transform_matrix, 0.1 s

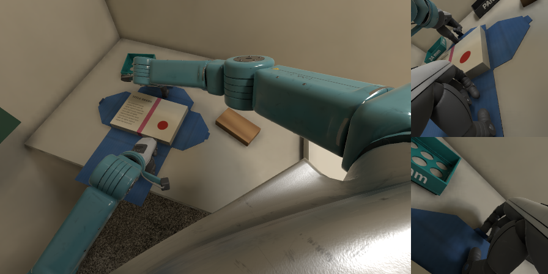R 646 -177 -1, 6 -6 -100, 65 -76 8, 17, tips 17 25 106, 17 70 108, 6 44 74. L 405 -13 -3, 4 -2 -100, -87 49 -5, 11, tips 17 -28 106, 18 -66 107, 6 -43 74. Base. Head -29 60. Camera 125 -33 546, 44 -25 -87, -49 -87 0
right matrix: 0.760 0.648 0.058 0.646 0.650 -0.757 -0.057 -0.177 0.007 0.081 -0.997 -0.001; gripper: 0.017; thumb: 0.017 0.025 0.106; index: 0.017 0.070 0.108; middle: 0.006 0.044 0.074
left matrix: -0.487 -0.872 0.040 0.405 -0.873 0.487 -0.022 -0.013 0.000 -0.046 -0.999 -0.003; gripper: 0.011; thumb: 0.017 -0.028 0.106; index: 0.018 -0.066 0.107; middle: 0.006 -0.043 0.074
base: 0.000 0.000 0.000
head: -0.513 1.046

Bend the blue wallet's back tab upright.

right matrix: 0.760 0.645 0.083 0.644 0.650 -0.753 -0.101 -0.174 -0.003 0.131 -0.991 -0.002; gripper: 0.018; thumb: 0.017 0.023 0.108; index: 0.017 0.067 0.107; middle: 0.006 0.044 0.075
left matrix: -0.487 -0.872 0.040 0.405 -0.873 0.487 -0.022 -0.013 0.000 -0.046 -0.999 -0.007; thumb: 0.018 -0.029 0.108; middle: 0.006 -0.043 0.073
